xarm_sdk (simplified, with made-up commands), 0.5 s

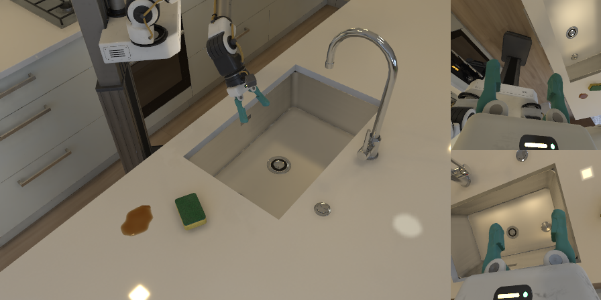R 373 -578 1143, 40 -41 -82, -75 -66 -4, 72. L 463 -37 1357, 0 0 -100, 0 -100 0, 72. Camera 277 -1438 1913, 1 68 -73, 100 -7 -5
right.set_servo_cartesian([373.4, -578.2, 1143.1, -177.4, -34.7, -50.0])
right.set_gripper_position(850)
left.set_servo_cartesian([463.3, -37.2, 1356.5, -179.9, 0.1, 0.0])
left.set_gripper_position(850)

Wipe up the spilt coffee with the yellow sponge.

right.set_servo_cartesian([290.5, -649.9, 1090.9, -179.5, -25.4, -59.2])
left.set_servo_cartesian([463.2, -37.3, 1356.6, -180.0, 0.0, 0.0])
